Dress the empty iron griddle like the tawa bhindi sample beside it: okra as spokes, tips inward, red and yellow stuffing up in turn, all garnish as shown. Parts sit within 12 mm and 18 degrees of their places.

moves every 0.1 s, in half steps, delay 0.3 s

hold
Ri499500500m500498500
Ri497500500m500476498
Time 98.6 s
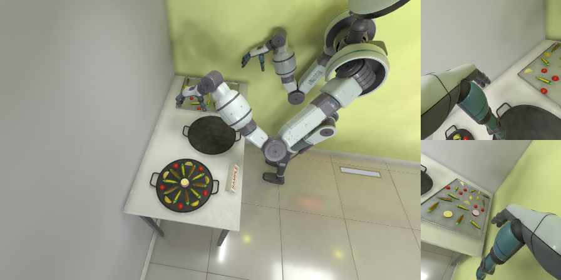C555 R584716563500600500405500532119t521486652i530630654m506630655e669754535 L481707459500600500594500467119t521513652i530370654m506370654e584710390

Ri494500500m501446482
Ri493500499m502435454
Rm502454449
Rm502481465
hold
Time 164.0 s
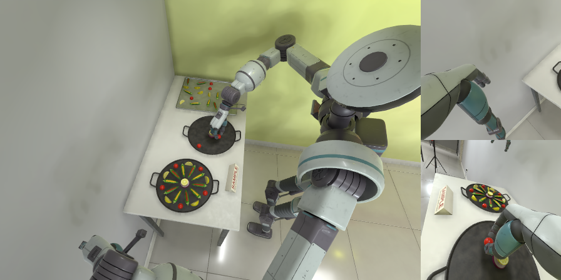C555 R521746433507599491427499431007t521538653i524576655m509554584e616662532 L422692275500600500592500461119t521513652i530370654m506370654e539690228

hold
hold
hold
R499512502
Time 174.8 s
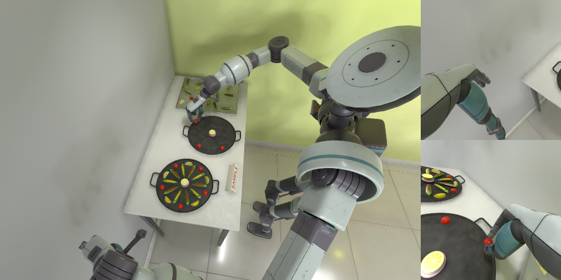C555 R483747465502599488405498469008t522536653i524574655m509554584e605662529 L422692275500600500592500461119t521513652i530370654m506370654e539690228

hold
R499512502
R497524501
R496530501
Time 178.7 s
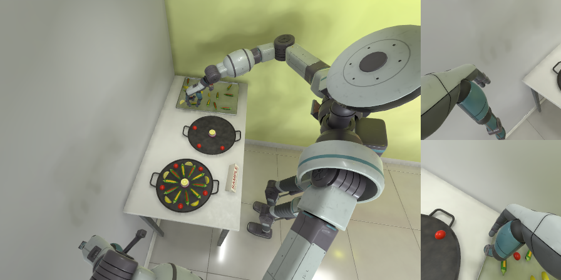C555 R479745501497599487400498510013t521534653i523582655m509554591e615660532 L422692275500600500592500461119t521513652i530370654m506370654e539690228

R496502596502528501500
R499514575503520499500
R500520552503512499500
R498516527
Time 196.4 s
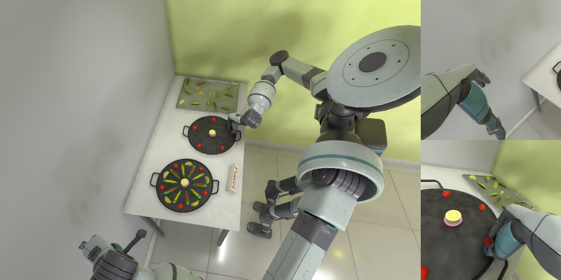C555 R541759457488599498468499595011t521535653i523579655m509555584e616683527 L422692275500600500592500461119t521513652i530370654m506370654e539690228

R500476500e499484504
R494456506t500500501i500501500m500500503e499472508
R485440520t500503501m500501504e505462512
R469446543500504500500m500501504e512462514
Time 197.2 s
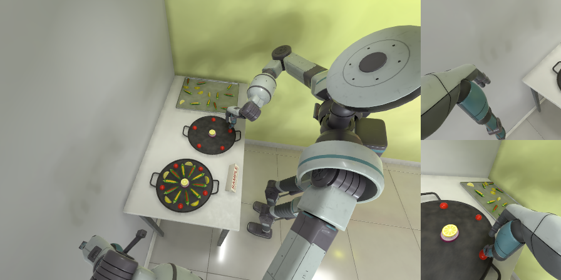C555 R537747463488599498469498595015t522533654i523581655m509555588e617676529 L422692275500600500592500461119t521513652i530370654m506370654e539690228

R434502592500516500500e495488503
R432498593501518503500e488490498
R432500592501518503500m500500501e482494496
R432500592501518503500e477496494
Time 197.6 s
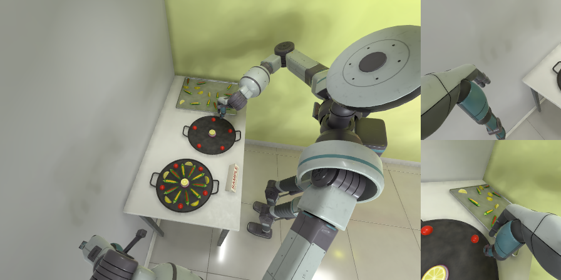C555 R523746481489599498479499598014t522534654i523581655m508555591e619671531 L422692275500600500592500461119t521513652i530370654m506370654e539690228

R432500592502518501500e471498493
R430500591502518501500e465498491
R432502592502518501500e461500490
R432502592502518501500e456502488
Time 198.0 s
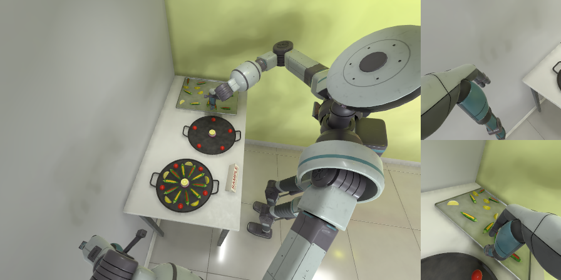C555 R508745500488599500491499600014t522534654i523581655m508555592e615669530 L422692275500600500592500461119t521513652i530370654m506370654e539690228

R432500592501518503500e452502485
R430500591501518503500e447502481
R432500592502518501500e444502478
R432502592502516501500e439504474
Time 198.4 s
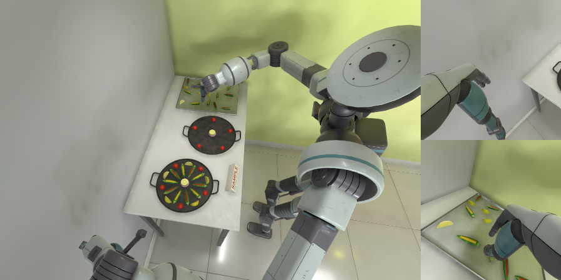C555 R494745519489599501504499600014t522534654i523581655m508555592e607669528 L422692275500600500592500461119t521513652i530370654m506370654e539690228

R430502591504514501500e434504470
R431502589504512501500e431504465
R437504585504512501500e429506460
R447508573503510503500e435506460
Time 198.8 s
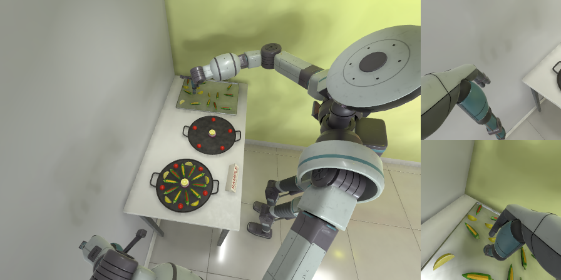C555 R480745538489599502517500599014t522534654i523581655m508555593e595669523 L422692275500600500592500461119t521513652i530370654m506370654e539690228

R459518554e448510466
R475520532502502501500
R489514513
hold
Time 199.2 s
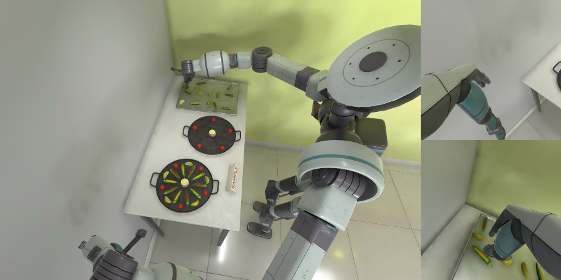C555 R467746555489599503524499597014t522534654i523581655m508555593e581670515 L422692275500600500592500461119t521513652i530370654m506370654e539690228

hold
R503502499502500501500
hold
hold
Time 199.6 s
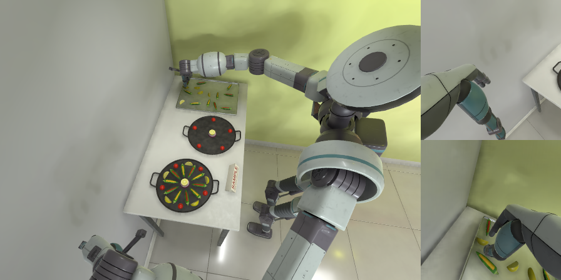C555 R465748558489599504525499597014t522534654i523581655m508555593e576671512 L422692275500600500592500461119t521513652i530370654m506370654e539690228

hold
R496506507500502500500t500503500i500499500
R491514514t500502499
R489524515500502500500t500505499i500496499m500500499
R489530513500502500500t500502500i500499500m500500501
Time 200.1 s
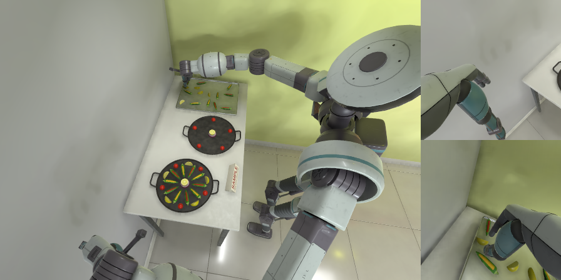C555 R465748558489599505525498597014t522534654i523581655m508555593e577671512 L422692275500600500592500461119t521513652i530370654m506370654e539690228

R493532508t500499500m500500501
R499530504t499502500i500497500m500500499
R500526500t500501500i500499500m500499500
R500520500t500501500
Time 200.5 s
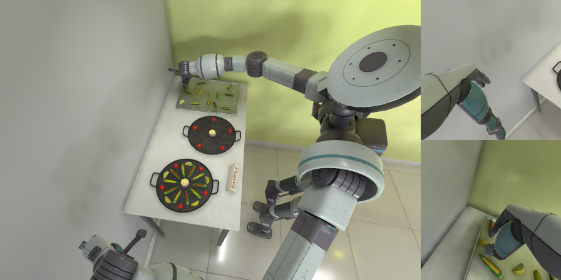C555 R463752561489599504526499597009t522538653i523579654m508555592e573674508 L422692275500600500592500461119t521513652i530370654m506370654e539690228

R500516500t500504499i500496499m500500498
R500512500t499500500i499500500m500501500
Rt500503499i500497499m500500499
Rm500500496
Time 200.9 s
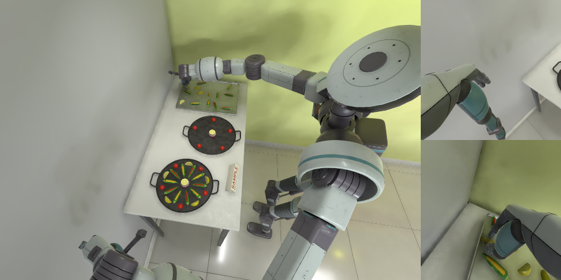C555 R462758561489599504526499596007t522539653i523578655m508554593e571676506 L422692275500600500592500461119t521513652i530370654m506370654e539690228

hold
Rt500502500i500499500m500500496
Rm500500496
Rt500501500i500501500
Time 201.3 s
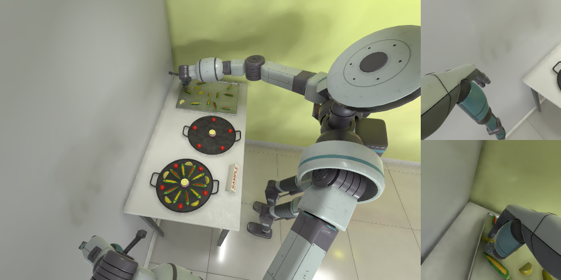C555 R462759561489599504526499596003t522541652i524575654m508554590e571677506 L422692275500600500592500461119t521513652i530370654m506370654e539690228

Rt500501500i500500501
hold
Ri500499500
Rt500503500i500498500
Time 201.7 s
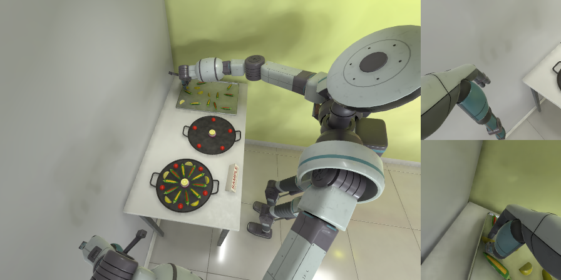C555 R462759561489599504526499596003t522542652i524574654m509555585e571677506 L422692275500600500592500461119t521513652i530370654m506370654e539690228

R499504502
R499500502
R499490502t500503499i500498499
R503474499t500503499
R508450490i500498499e521470526
R516438476500496500500t500502500e536464537
R532446445500490500500e560470549
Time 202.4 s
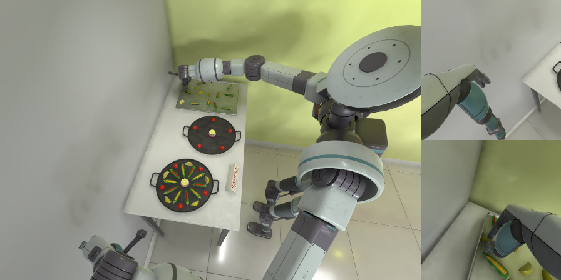C555 R462758561489599504526499596000t522543653i524573655m509554584e571677506 L422692275500600500592500461119t521513652i530370654m506370654e539690228

R549464421500484500500e577480554
R558486407498480499500e583490550
R558496405498476499500e577494542
R559500403499474497500e570496536
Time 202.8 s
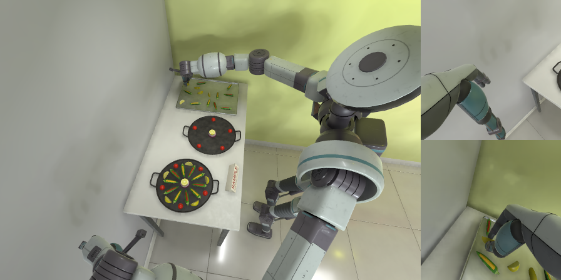C555 R466747556488599505523498597000t522544653i524573654m509554584e579671514 L422692275500600500592500461119t521513652i530370654m506370654e539690228

R559504402497472497500e566496530
R559504402496470499500e563496527
R559498402498468499500e562494524
R559502402499466497500e556496520
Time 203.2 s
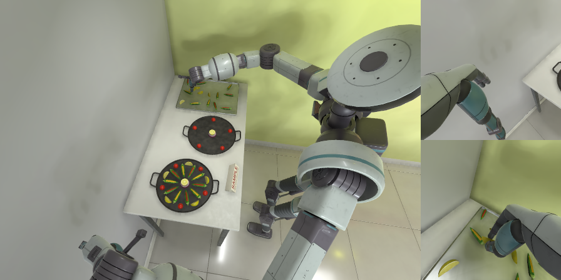C555 R478745537487599504508497600000t522544653i524573654m509554584e595669523 L422692275500600500592500460119t521513652i530370654m506370654e539690228

R559502402496466499500e551496517
R557500403496466499500e550494514
R559502402498464499500e544496512
R559502402499464497500e541498511
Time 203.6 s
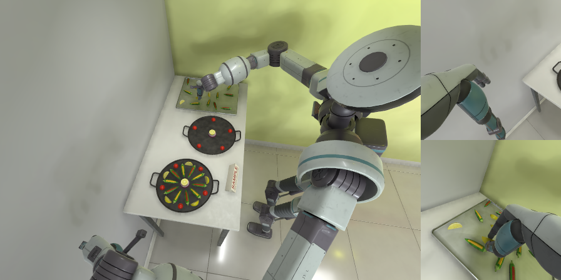C555 R491745516487599501485497599000t522544653i524573654m509554584e607668528 L422692275500600500592500460119t521513652i530370654m506370654e539690228

R559502402499464497500e537500508
R557500403498464499500e534500507
R559502403498466499500e530500505
R559504402498466499500e522504503
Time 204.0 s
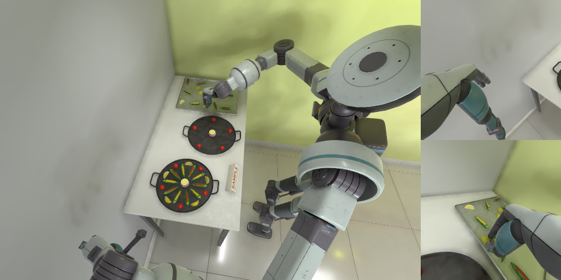C555 R503745496488599498462497592000t522544653i524573654m509554584e617667531 L422692275500600500592500461119t521513652i530370654m506370654e539690228

R555498402498468499500e518502504
R557504401497468497500e510506501
R557502403499470497500e504510499
R559500403498474499500e497512497
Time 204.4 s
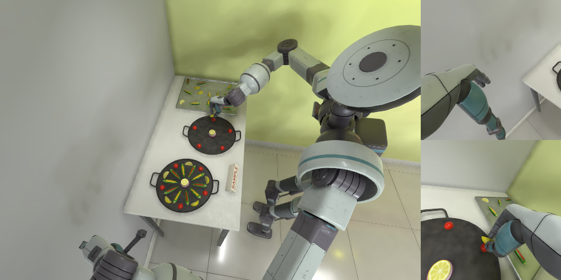C555 R515745477488599495440497580000t522544653i524573654m509554584e623668533 L422692275500600500592500461119t521513652i530370654m506370654e539690228

R559502403498476499500e489516494
R555506409498478499500e482522492
R548508417498482499500e477526488
R537520436499488497500e477528488
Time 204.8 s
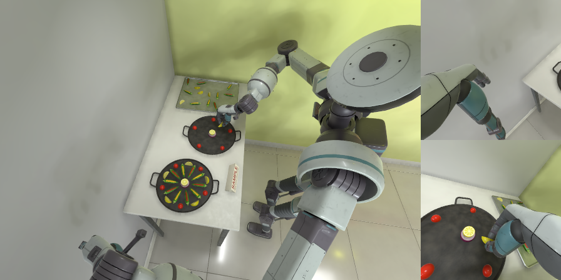C555 R528745456490599493425498566000t522544653i524573654m509554584e624669532 L422692275500600500592500461119t521513652i530370654m506370654e539690228

R524526457498492499500e483524488
R513520481500496500500e492516493
R504508493
hold
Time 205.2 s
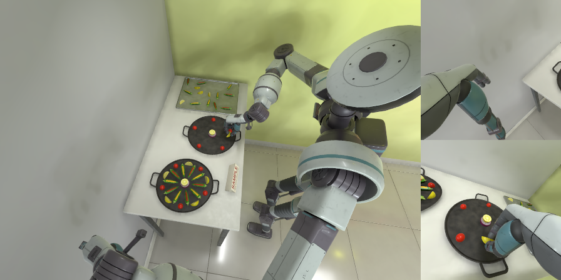C555 R538747439492599491417498556000t522544653i524573654m509554584e619675530 L422692275500600500592500461119t521513652i530370654m506370654e539690228

hold
R499510502
R497522503
R499530504
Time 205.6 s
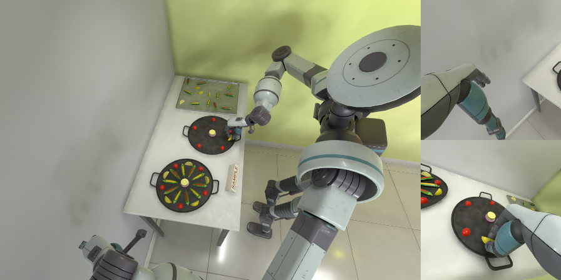C555 R540750437492599491416498554000t522544653i524573654m509554584e618677529 L422692275500600500592500461119t521513652i530370654m506370654e539690228

R499530502
R500526500t500502499
R500522500
R500516500
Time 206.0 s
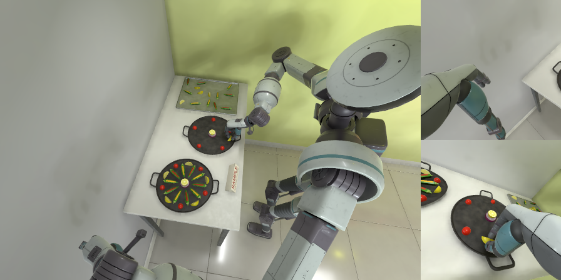C555 R540753437492599491416498554000t522544653i524573654m509554584e618679529 L422692275500600500592500461119t521513652i530370654m506370654e539690228

R500512500
hold
Ri500499500
hold
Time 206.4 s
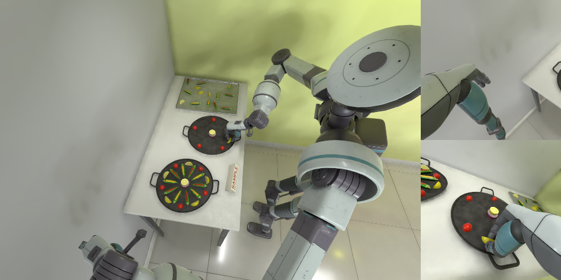C555 R540758437492599491416498554000t522544652i524573654m509554584e619681528 L422692275500600500592500461119t521513652i530370654m506370654e539690228

hold
Rt500501500
Rt501500500i500500499
Rt500499500i500501500
hold
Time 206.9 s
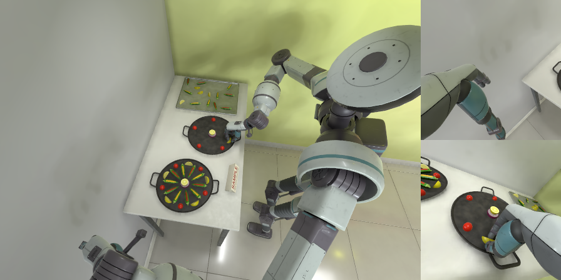C555 R540759437492599491416498554000t522544652i524572654m509554584e619681528 L422692275500600500592500461119t521513652i530370654m506370654e539690228

Rt500499500i500502500
Rt500498500
Rt500496500i499504500
Rt500495500i499503500
Ri500501500
Rt500497500
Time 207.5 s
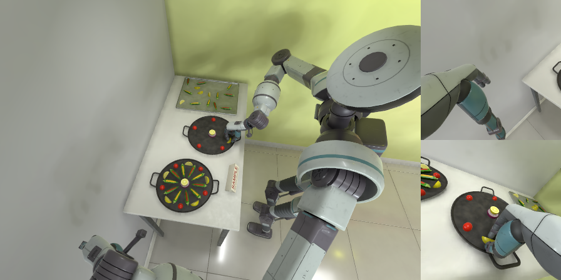C555 R540759437492599491416498554001t522543652i524574654m509554584e619681528 L422692275500600500592500461119t521513652i530370654m506370654e539690228

R500492500e495490503
R500474500e494482504
R495454509500502500500i499501501m500500502e501472509
R485440527500504500500t500499501i499502501m500499504e513460513
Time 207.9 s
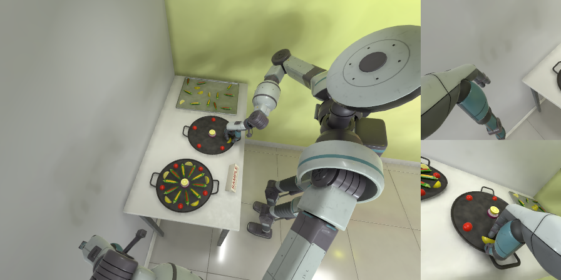C555 R540759437492599491416498554007t521538652i524576654m509554584e619681528 L422692275500600500592500461119t521513652i530370654m506370654e539690228

R473444552500508500500i499502501m500498505e524454516
R459462579500512500500i500502500m500499504e534456517
R451484598499518497500m500500503e536466514
R447494605500522500500m500501502e530474510
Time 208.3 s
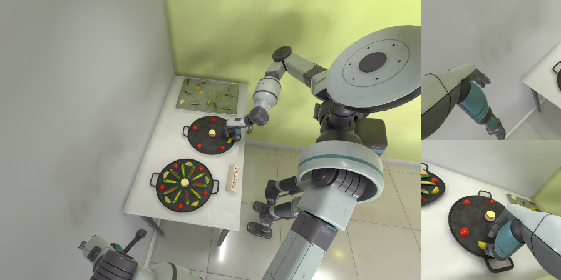C555 R538751440491599491417498556009t521537652i523578655m509554586e620676530 L422692275500600500592500461119t521513652i530370654m506370654e539690228

R446496607500524500500m500501502e521480507
R451502606500526500500m500501502e515486505
R451500606502528501500e508490502
R451498606501530503500e500490500
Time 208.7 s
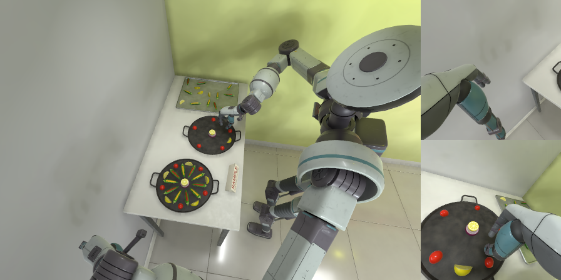C555 R528745458491599491424499565010t521536653i523580655m509553591e626668533 L422692275500600500592500461119t521513652i530370654m506370654e539690228

R453500607502532501500e494494500
R453500607502532501500e487498500
R453498607502532501500e482498498
R455502607502534501500e478500497
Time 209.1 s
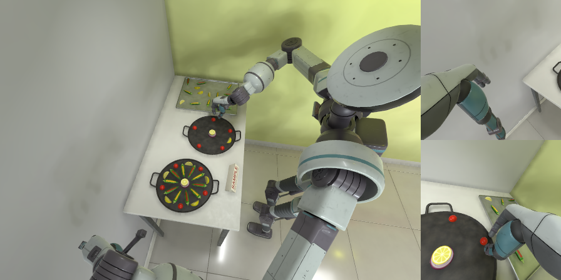C555 R518745480490599493438499579010t521536653i523580655m509554593e628665534 L422691275500600500592500461119t521513652i530370654m506370654e539690228

R457498608502534501500e474500496
R458500608502534501500e470500495
R458502608502532501500e468502494
R456498610502530501500e465502493
